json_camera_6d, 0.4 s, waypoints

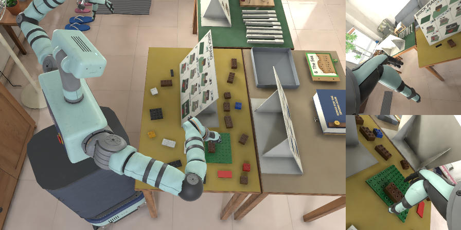R 179 128 1298, 0 51 86, 100 -6 4, 51, tips 13 -3 104, 13 84 105, 5 37 62. L -338 -485 1333, 0 52 86, -86 44 -26, 81, tips 13 10 103, 18 -89 104, 3 -90 105. Base. Camera 2014, 0 -52 -86
{"right": {"position": [0.179, 0.128, 1.298], "rotation": [-0.076, -0.859, 0.507, 0.997, -0.064, 0.042], "gripper": 0.051, "thumb": [0.013, -0.003, 0.104], "index": [0.013, 0.084, 0.105], "middle": [0.005, 0.037, 0.062]}, "left": {"position": [-0.338, -0.485, 1.333], "rotation": [0.508, 0.738, -0.444, -0.861, 0.436, -0.261], "gripper": 0.081, "thumb": [0.013, 0.010, 0.103], "index": [0.018, -0.089, 0.104], "middle": [0.003, -0.090, 0.105]}, "base": [0.000, 0.000, 0.000]}

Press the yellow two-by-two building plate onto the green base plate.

{"right": {"position": [0.140, 0.100, 1.271], "rotation": [-0.524, -0.744, 0.413, 0.851, -0.438, 0.290], "gripper": 0.029, "thumb": [0.013, 0.011, 0.093], "index": [0.013, 0.067, 0.094], "middle": [0.005, 0.037, 0.062]}, "left": {"position": [-0.338, -0.485, 1.333], "rotation": [0.508, 0.738, -0.445, -0.861, 0.436, -0.260], "gripper": 0.081, "thumb": [0.013, 0.010, 0.103], "index": [0.018, -0.089, 0.104], "middle": [0.003, -0.090, 0.105]}, "base": [0.000, 0.000, 0.000]}
